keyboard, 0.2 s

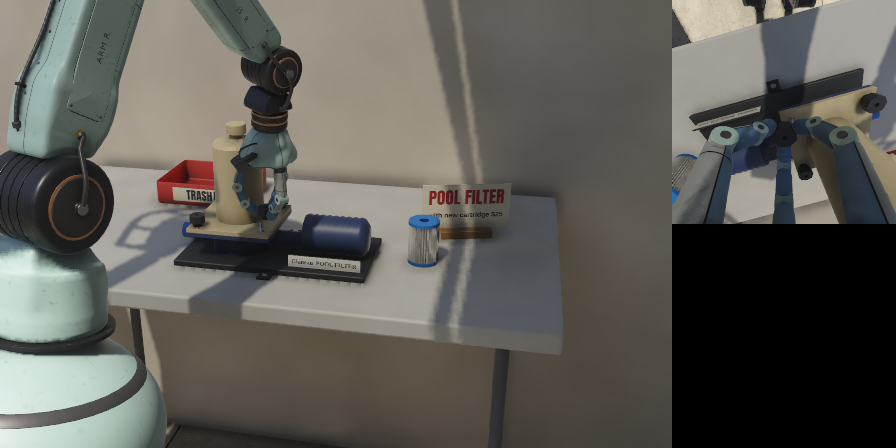R -122 508 1320, -8 99 11, -54 -13 83, 22, tips 0 -18 147, 17 10 145, -16 9 147. Base. Camera 1389, 0 38 93, 100 1 0

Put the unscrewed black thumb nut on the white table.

> d10 f9 s16 e7 x15
